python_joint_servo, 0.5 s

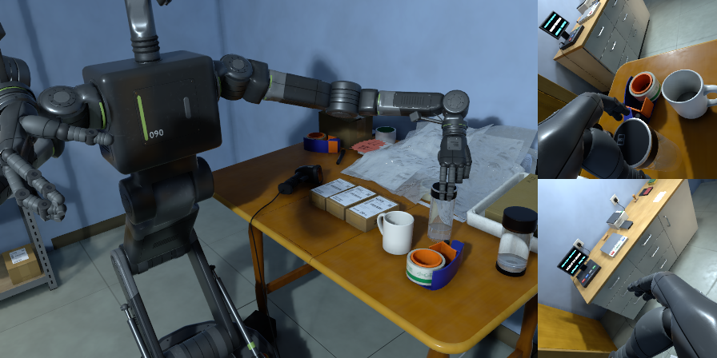R joints 56 53 -11 118 54 -94 118, 509 -302 510, 65 65 -39, 56 -76 -32, 96, tips 15 -12 123, 21 106 124, 4 106 125, -13 107 122, -28 104 102. L joints 50 60 -28 39 96 -86 -85, 457 585 161, 0 0 -100, -62 79 -1, 87, tips 15 4 125, 23 -98 126, 6 -98 126, -10 -40 66, -22 -39 59. Torso joints 342. Camera 1086 -403 725, -75 51 -42, 58 81 -7
right.servo_j([0.982, 0.923, -0.187, 2.067, 0.939, -1.640, 2.066])
right.gripper.move(0.096)
right.move_thumb(0.015, -0.012, 0.123)
right.move_index(0.021, 0.106, 0.124)
right.move_middle(0.004, 0.106, 0.125)
right.move_ring(-0.013, 0.107, 0.122)
right.move_little(-0.028, 0.104, 0.102)
left.servo_j([0.877, 1.054, -0.497, 0.683, 1.681, -1.507, -1.482])
left.gripper.move(0.087)
left.move_thumb(0.015, 0.004, 0.125)
left.move_index(0.023, -0.098, 0.126)
left.move_middle(0.006, -0.098, 0.126)
left.move_ring(-0.010, -0.040, 0.066)
left.move_little(-0.022, -0.039, 0.059)
torso.move(0.342)

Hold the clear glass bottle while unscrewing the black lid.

left.servo_j([0.869, 1.050, -0.495, 0.679, 1.679, -1.495, -1.486])
left.gripper.move(0.082)
left.move_thumb(0.015, 0.000, 0.125)
left.move_index(0.023, -0.095, 0.126)
left.move_middle(0.006, -0.094, 0.126)
left.move_little(-0.021, -0.039, 0.059)
